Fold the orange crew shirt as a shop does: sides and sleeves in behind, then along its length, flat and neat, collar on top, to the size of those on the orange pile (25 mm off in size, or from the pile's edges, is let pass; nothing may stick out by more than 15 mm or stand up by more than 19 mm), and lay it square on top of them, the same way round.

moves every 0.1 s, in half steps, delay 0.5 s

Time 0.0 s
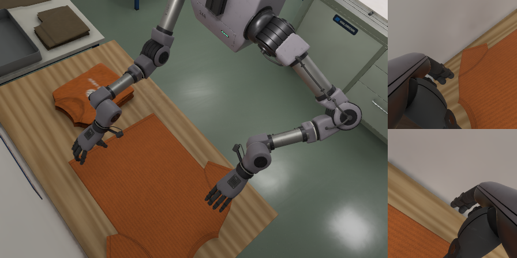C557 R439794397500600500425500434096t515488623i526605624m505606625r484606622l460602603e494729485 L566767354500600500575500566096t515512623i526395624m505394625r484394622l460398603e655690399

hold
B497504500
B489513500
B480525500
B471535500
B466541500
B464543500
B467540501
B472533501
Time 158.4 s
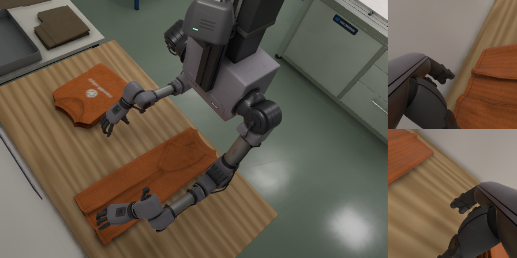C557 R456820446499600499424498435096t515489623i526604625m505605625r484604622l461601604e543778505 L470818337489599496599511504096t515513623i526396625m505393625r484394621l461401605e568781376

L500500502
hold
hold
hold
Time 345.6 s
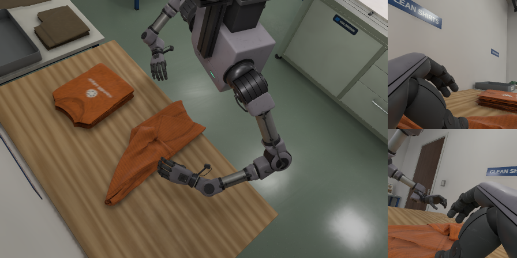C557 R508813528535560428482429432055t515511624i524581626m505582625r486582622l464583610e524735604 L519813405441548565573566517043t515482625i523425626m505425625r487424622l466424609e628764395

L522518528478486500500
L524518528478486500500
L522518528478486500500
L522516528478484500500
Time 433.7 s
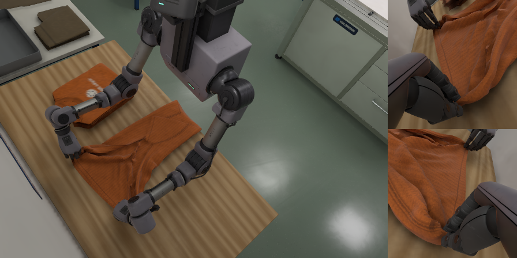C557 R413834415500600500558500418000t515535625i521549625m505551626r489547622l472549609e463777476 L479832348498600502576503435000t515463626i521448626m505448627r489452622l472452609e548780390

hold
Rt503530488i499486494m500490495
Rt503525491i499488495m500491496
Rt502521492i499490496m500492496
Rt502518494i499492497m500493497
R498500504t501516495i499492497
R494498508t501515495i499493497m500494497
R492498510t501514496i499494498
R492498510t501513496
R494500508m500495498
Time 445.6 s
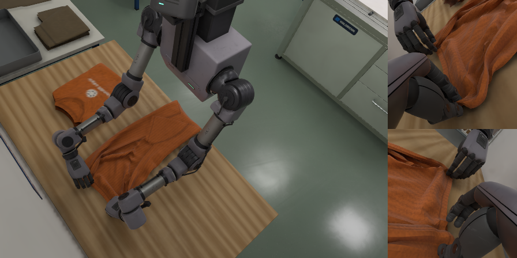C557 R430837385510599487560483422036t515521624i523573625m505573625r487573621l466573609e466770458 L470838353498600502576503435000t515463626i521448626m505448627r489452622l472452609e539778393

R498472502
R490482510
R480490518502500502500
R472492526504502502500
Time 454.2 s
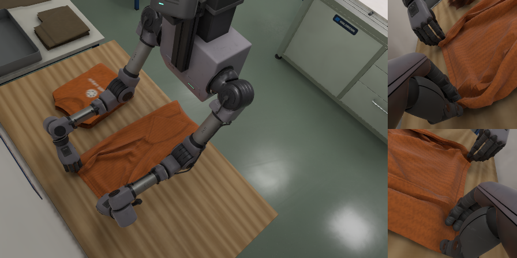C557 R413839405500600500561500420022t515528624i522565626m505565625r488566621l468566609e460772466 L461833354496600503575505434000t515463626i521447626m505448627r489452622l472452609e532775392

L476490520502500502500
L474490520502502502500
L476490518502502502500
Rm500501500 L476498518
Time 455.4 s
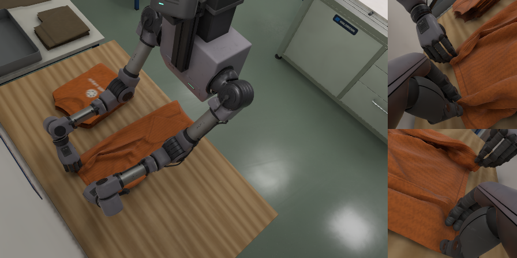C557 R413839405500600500561500420022t515528624i522564626m505566625r488566621l468566609e460772466 L446828365493600507573510432000t515463626i521447626m505448627r489452622l472452609e522771397

L488522512500502502500
L488522514
Rm500500501 L488520510502500502500
L492512506
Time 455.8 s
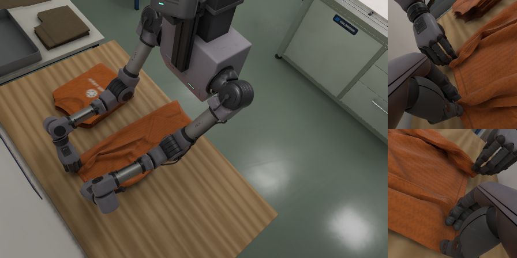C557 R413839405500600500561500420022t515528624i522565625m505566625r488566621l468566609e460772466 L442832369492599509572512431000t515463625i521447626m505448627r489452622l472452609e519769397

hold
Ri500501501 L500502502
hold
hold
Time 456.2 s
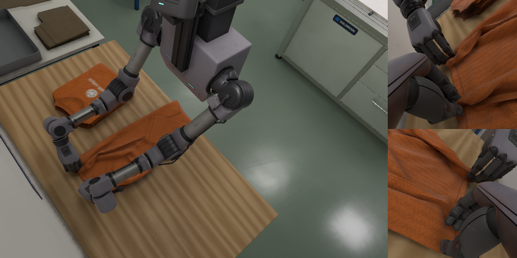C557 R413839405500600500561500420022t515528624i522565625m505566625r488566621l468566609e460772466 L439837371491599510571513431000t515462625i521447626m505448627r489452622l472452609e516767396

hold
Ri500502500 L498500502502502502500
L494500502504504504500
L490500502504506506500
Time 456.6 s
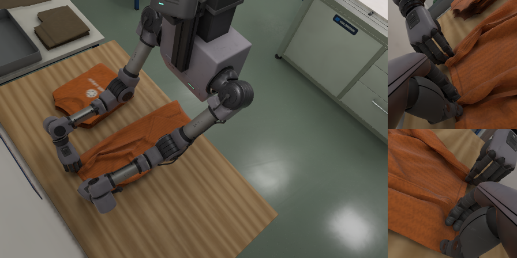C557 R413839405500600500561500420022t515528624i522565626m505565625r488566621l468566609e460772466 L439837372490599510571514431000t515462625i521447626m505448627r489452622l472452609e516767396

L488500502504504506500
L488500502506504506500
L488500502506506506500
L490500500506506504500
L492500502504504504500
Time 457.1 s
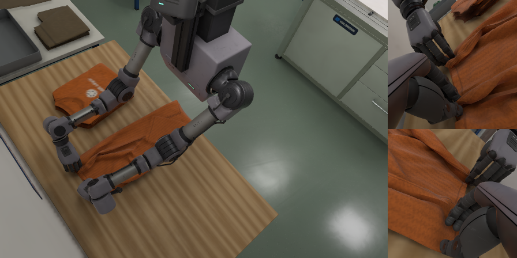C557 R413839405500600500561500420022t515528624i522565625m505565625r488566621l468566609e460772466 L438837372489599512569516430000t515462625i521447626m505448627r489452622l472452609e515766395

hold
hold
hold
Lt504467485i499516493
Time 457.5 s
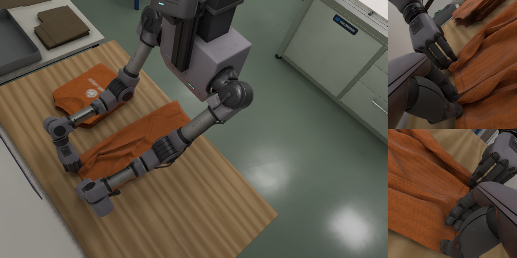C557 R413839405500600500561500420022t515528624i522565625m505565626r488566621l468566609e460772466 L435837373485597517565523428000t515462625i521447626m505448627r489452622l472452609e511761389

Lt503476490i499510495m500506496r500496500l499496500
Ri500501500 Lt501494497i500498499m500496498r499489501l498489501
Rm500501500 Lt500507499i501490499m500489498r499487500l497486501
Lt500510499i501489499m500489498l497485500
Lt500512500i501490500m500491500r499492499l498492499
Lt500506500i500496500m500497500
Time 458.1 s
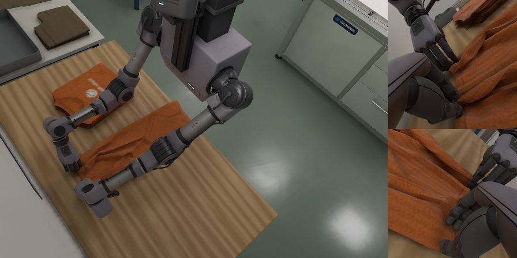C557 R413839405500600500561500420022t515528624i522565625m505565625r488566621l468566609e459772466 L434837373484597518564524427000t515462625i521447626m505447627r489452622l472451609e511760389

Lt500501500
Ri500501500 Li500501500m500501500
Lt500498500i500499500r500501500l500501500
Lt500494499i500501500r500504500l501504500
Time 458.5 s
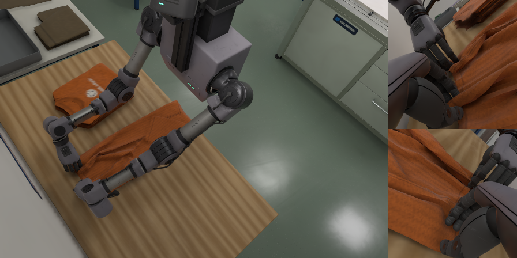C557 R413839405500600500561500420022t515528624i522566625m505566625r488566621l468566609e459772466 L434837373484597518564524427019t515470624i522436625m505435625r488439622l468435610e511760389

Rm500500501 Lt501490498i500503499m500502499
L500498500t501490497i500504499
L500488500t501494498
L500478500t500499500i500501500r500501500l500501500
L502470502t499503501i500499500
L502468502t499510503i500497501m500498501r500496500l499496500
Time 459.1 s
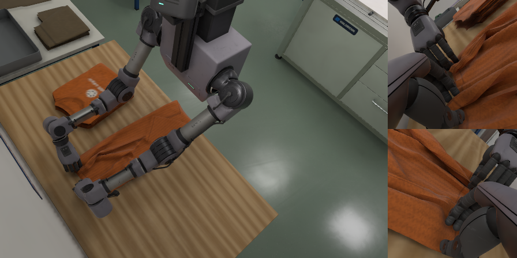C557 R413839405500600500561500420022t515528624i522566625m505566625r488566621l468566609e459772466 L434837373484597518564524427018t515468624i522435625m505436625r488438622l468437609e511760389

L500470500
L502474498
L514482488500502498500
Ri500500501 L528494478496502496500
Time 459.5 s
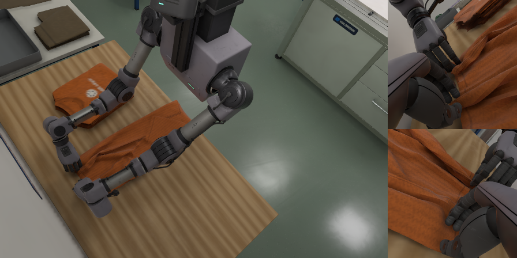C557 R413839405500600500561500420022t515528624i522566625m505565625r488566621l468566609e459772466 L434833373484597518564524427008t516461622i522438624m505437624r488440622l469439609e513763391

L538496468494502494500
L544496463492502492500
L546496459492502492500
Ri500501500 L546496459492504492500
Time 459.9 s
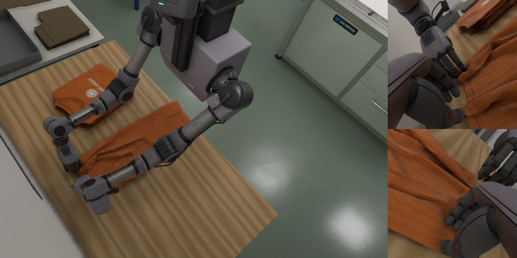C557 R413839405500600500561500420022t515528624i522566625m505565625r488566621l468566609e460772466 L434827372484597518564524427020t515470624i522436625m505435625r488436622l468435609e515765393

Rm500501500 L540496464494504494500
L532496472494502494500
Ri500501500 L520498486
L506500496
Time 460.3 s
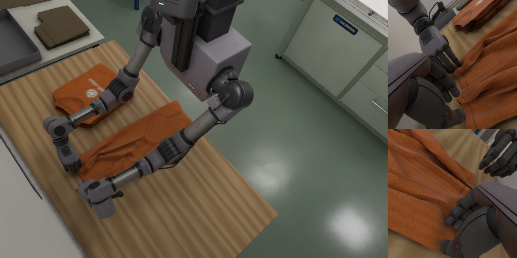C557 R413839405500600500561500420022t515528624i522565626m505565626r488566621l468566609e459772466 L443826365489599513564517425020t515470625i522435625m505435625r488436622l468434609e519768391

hold
Ri500501500
R502504502500500500500t500498500i500503500m500502500r500502500l500502500
R502504502492500492500t500495500i501507500m500506500r500505500l499506500
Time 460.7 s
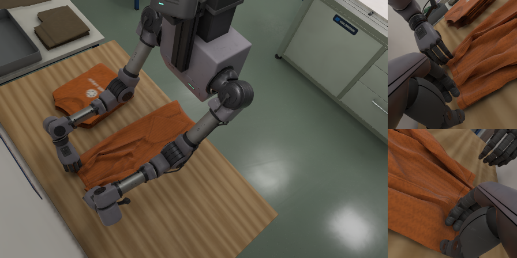C557 R413839405500600500561500420022t515528624i522565626m505565625r488566621l468566609e459772466 L451825358493599508563510423020t515471625i522435625m505435625r488436622l468434609e522769389

R502504502484500486500t500491500i501512500m500511500r499508500l498509500
R502504500t500488500i502516499m500516500r499510500l498510500
R506504498t500483500i502516499m500518500r499511500l498510500
R508504494t500478500i501511500m500514500r499511500l498508500
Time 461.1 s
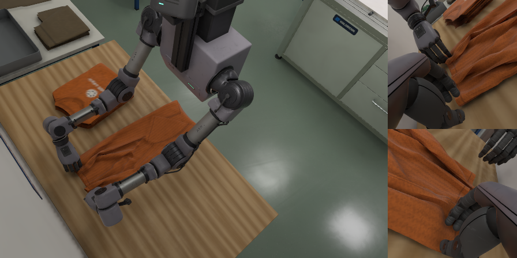C557 R413839405500600499561500420023t515528624i522566625m505566625r488566621l468566609e459772466 L451825357493599508563510423020t515471625i522435625m505435625r488436622l468434609e522769389

R506504498502500502500t501475499i501508500r499511500l498508500
R504506500t501473498i501509500m500506500r499511500l498510499
R506506498502500500500t500478497i501512500m500507500r499511500l498510498
R506502496502500500500t500489499i501515499m500509500r499511500l498510497
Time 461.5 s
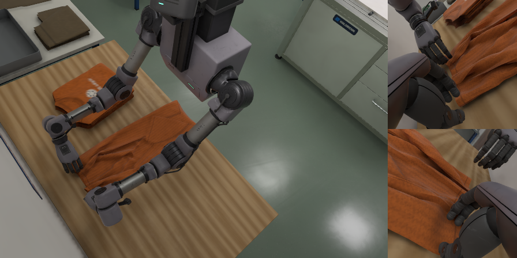C557 R414839404506600492560490421046t515520624i524582625m505582625r487577621l465578610e457772468 L451825357493599508563510423020t515471625i522435625m505435625r488436622l468434609e522769389

R506500494502500502500t500493500i501514499m500513501r499511500l498509496
R506502494t500500501i501512497m500514500r499509500l498508496
R506502494t500502501m500511499
R504500494t500504501i500501499m500507499
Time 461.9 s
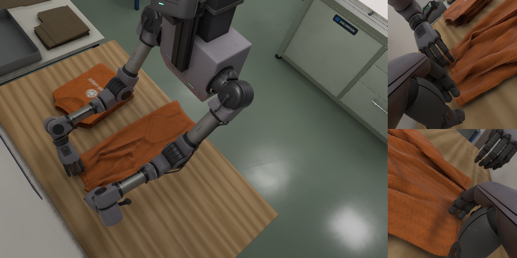C557 R415839403505600494560492421086t516492622i525594625m505592625r485591622l463591608e458772467 L451825358493599508563510423020t515471625i522435625m505435625r488436622l468434609e522769389

R504500494502500502500i500497501m500503499r500501500
R504500494i499495503m500498501
R504500494m500495501
R504500494i500497502m500494501
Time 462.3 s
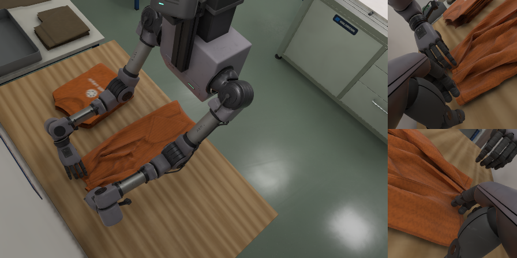C557 R416839402504600495560493421096t515487622i526609623m505607625r484603622l461599605e459772466 L451825358493599508563510423020t515471625i522435625m505435625r488436622l468434609e522769389

R504500496i500498501m500495500
R504500496i500498501
R504502494502500502500m500498500
R504502494
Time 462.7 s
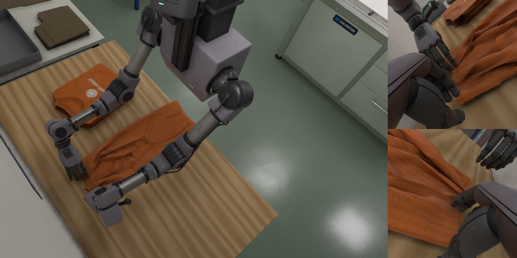C557 R417839401503600495560494420096t515489623i526605624m505608625r484604622l461600605e460772465 L451825357493599508563510423020t515471625i522435625m505435625r488436622l468434609e522769389

R506500494
R506500496
R504502496i500501499m500501500
R504502494
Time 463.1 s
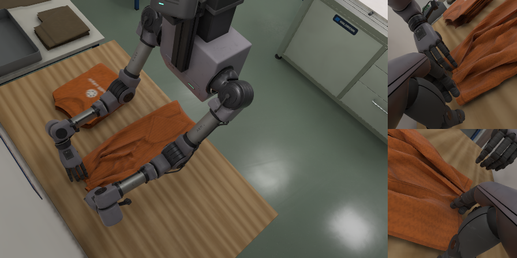C557 R417839400503600496560495420096t515489623i526603625m505603625r484604622l461600604e461772464 L451825358493599508563510423020t515471625i522435625m505435625r488436622l468434609e522769389

R504500494i500502499
R504500494502500500500m500501500
R504500496
R502500496m500502500
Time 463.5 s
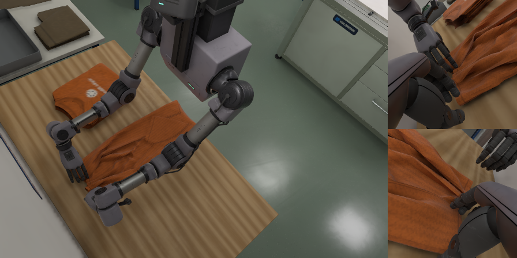C557 R418839399503600496560495420096t515489623i526602625m505603625r484604622l461600604e462772463 L451825358493599508563510423020t515471625i522435625m505435625r488436622l468434609e522769389

R502500498
hold
hold
R500486500
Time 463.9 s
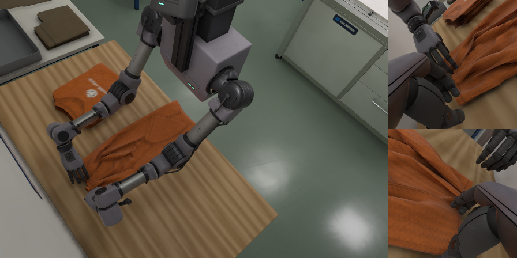C557 R419839397503600497560496420096t515489623i526604624m505603625r484604622l461600604e462771462 L451825358493599508563510423020t515471625i522435625m505435625r488436622l468434609e522769389

R500472500
R500466500
R502468500m500499500
R500480500
hold
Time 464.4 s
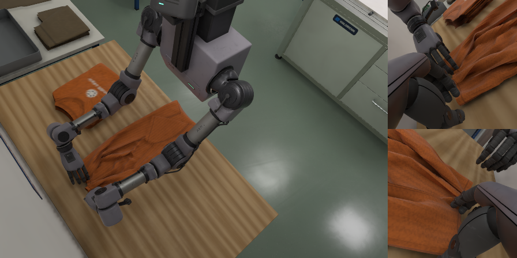C557 R419839397503600497560496420096t515489623i526604624m505605625r484604622l461600604e463772462 L451825358493599508563510423020t515471625i522435625m505435625r488436622l468434609e522769389

hold
hold
Rt500506501i499493501m500497500r500497500l501497502 L500502502
Rt500509501i499490501m500493500r501493500l501494503 L498502506
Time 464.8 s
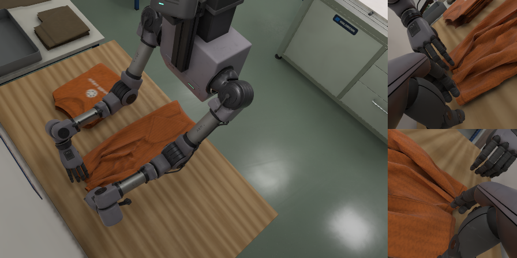C557 R419832397502600497560496420096t515489623i526604624m505605625r484604622l461600604e464772463 L451825358493599508563510423020t515471625i522435625m505435625r488436622l468434609e522769389

Rt500512501i499488501m500490500r501490500l502492504 L496504508
R502498502500500502500t500510501i499489500m500489500r501489500l502491503 L496504508
Ri499489500m500489500r501490500l502491502 L496502508498498498500
R502500502502500500500i499489500m500489500r501490500l502491501 L496502510
Rt499487498i499489500m500489500r501489500l502491500 L494504512
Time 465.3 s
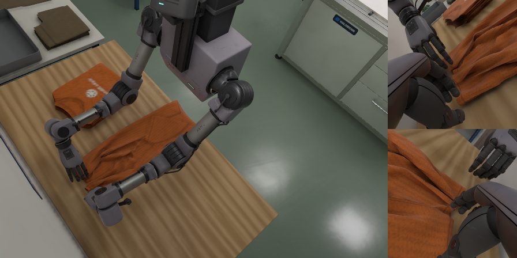C557 R419832397503600497560496420095t515492624i525600625m505603625r484603622l461598605e464772463 L451825358493599508563510423020t515471625i522435625m505435625r488436622l468434609e522769389

R500498500i499489500m500489500r501489500l502491500 L492504510
Ri499489500m500489500r501489500l502490500 L494504510
R502498502i499489500m500489500r501489500l502490500 L494504512498498498500
R500498502502500502500i499494500m500489500r501489500l502490500 L494506512
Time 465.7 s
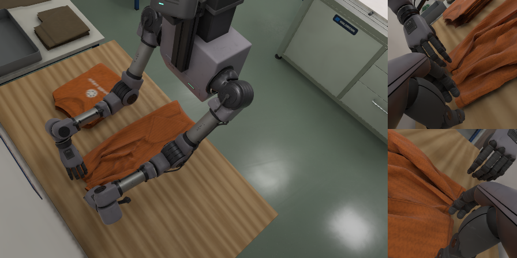C557 R420832397502600497560496420070t516504627i524587625m505591625r485591622l463588609e465773463 L450826359494600507564510424020t515471625i522435625m505435625r488436622l468434609e522769391

R500498502i499494500m500495500r500495500l501495500 L492504512
Rm500495500r500495500l501496500 L494504512498500500500
R500498502t500506501i500497499m500500499r500497500 L494504512
Rt501516503i500494498m500497499 L494506514
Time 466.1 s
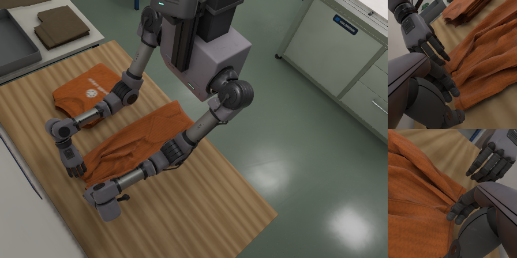C557 R420831398502600498560497420068t515492624i523574626m505577625r487577622l466576609e465773463 L449827362494600507564509424020t515471625i522435625m505435625r488436622l468434609e521769392

R500500502t500503500i500501500m500498500 L494506512500498498500
R502498502502500502500t500502499i500502501 L494504512498498498500
Rt500501498i500503501 L494504512
Rt500507499 L494504510
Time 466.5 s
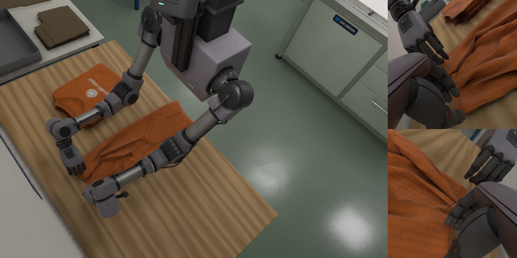C557 R420831398501600499560498420059t515492624i522565626m505567625r487567622l468567609e465773463 L447828365495600506565507424020t515471625i522435625m505435625r488436622l468434609e520769396

Rt500510500 L494504508
R500498500t500511500 L494502508
Rt500511500 L496502510498498498500
R502500502t500511500 L496504508
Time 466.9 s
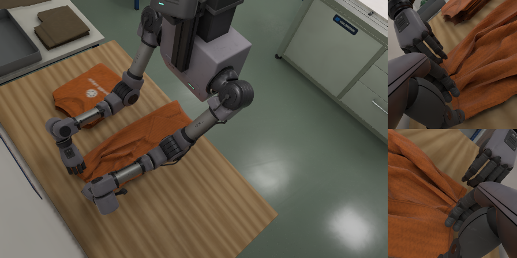C557 R420830398500600499560499420050t515499625i522564625m505564625r488565622l468566609e466773463 L446829367496600505565506425020t515471625i522435625m505435625r488436622l468434609e519770398

Rt500511500 L496504506
R500506500t500512500 L498508502
R500514500t500507500 L500514500
R500520502t500506500 L502520500
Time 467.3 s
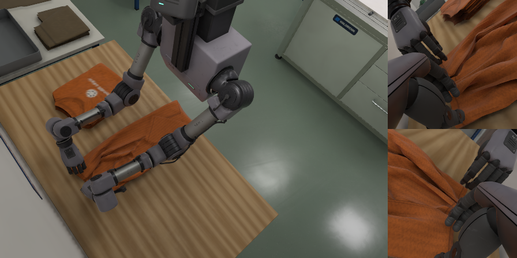C557 R420830399500600500560500420039t515511624i522564625m505564625r488565622l468566609e466773463 L445830369496600504566506425020t515471625i522435625m505435625r488436622l468434609e518769400

R502524502t500506499i500497500m500498500 L502524502
R502524502t501514496i499492498m500496499 L500524502
R500524500t500501500i500500499m500501500 L500524502
R500522500i500503500m500502500 L502522500
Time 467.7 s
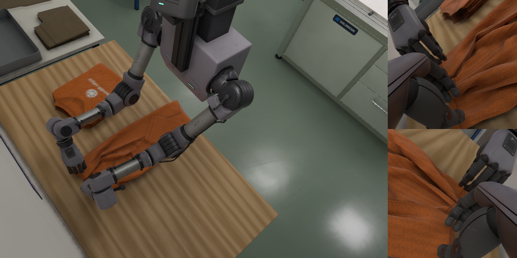C557 R420831399500600500560500420025t515524624i522564625m505564625r488565622l468566609e466773463 L444831370497600504566505425020t515471625i522435625m505435625r488436622l468434609e518769400

R500518502 L502518500
R496510506 L502510500
R492504510 L502504498
R488504516t499497501i500502501m500501501 L506504498
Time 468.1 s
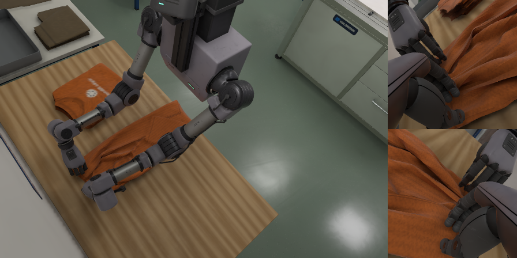C557 R421836399500600500560500420011t516535622i522560624m505562625r488565622l468566609e465773463 L445836371497600504566505425020t515471625i522435625m505435625r488436622l468434609e517769399

R486506520502500500500t499496501 L508502496m500501500
R486506520 L508502494
R486506522t499495501 L508502494i500501501
R486506522 L508502496t500502500
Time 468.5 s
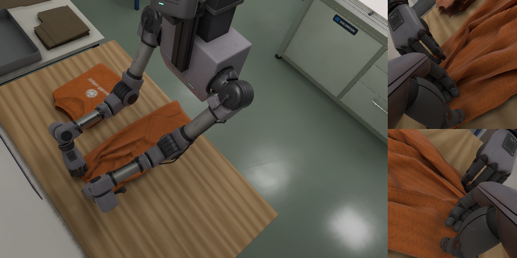C557 R420839399500600499560499420017t515532624i522563625m505564625r488565622l468566609e465773463 L445839370497600504566505425020t515470624i522435625m505435625r488436622l468434609e517768398

R486506522t499494501 L508504496
R488506518 L508504496
R490506516 L506502496
Rt499495501 Li500501499
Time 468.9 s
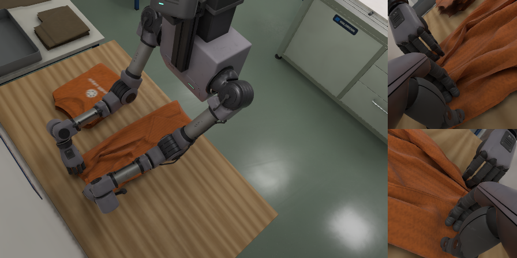C557 R417839403500600500560500420018t515532624i522565625m505565625r488565622l468566609e462773466 L446839369497600504566505425020t515470624i522435625m505436625r488436622l468434609e518769397

Ri500499500
R500506506t499495501
Rm500499500
L502502500
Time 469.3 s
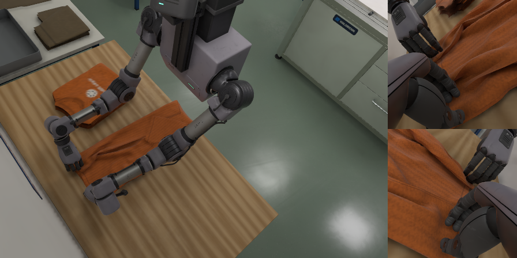C557 R414839406500600500560500420020t515530624i522565626m505565625r488565622l468566609e460773468 L447839368496600504566505425020t515471624i522435626m505436625r488436622l468434609e519769397

Lt499501500
R500504504 L502500500
R500492504 L502488502
R500478504 L502474502m500500501
R502468502t500499501 L500466502t500499500
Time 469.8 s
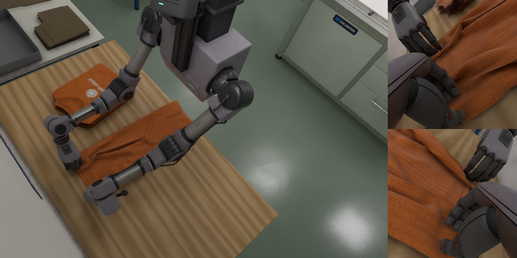C557 R413839407500600500560500420021t515529624i522565626m505564625r488565622l468566609e460773468 L447839368497600504566505425020t515471624i522436625m505436625r488436622l468434609e519769397

R500466502t501503500 L502468498t501499500m500499500
R500476510500498500500t501504499 L512476496m500500499
R502488524 L526486496502500500500
R502490536500498500500 L538492496
R503488542500496500500 L546490493502500502500
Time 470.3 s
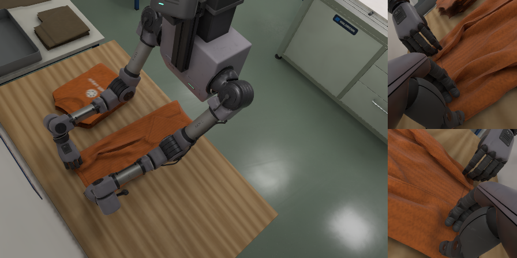C557 R413836407500600500560500420024t514525625i522564626m505564625r488565622l468566609e461774469 L448835368497600504566505425021t514472624i522436625m505436626r488436622l468434609e520770398

R501488544500496500500 L550488493
R501488546500496498500 L554486489
R503486548500496498500 L552486491502500500500
R501484550500496500500 L552486491
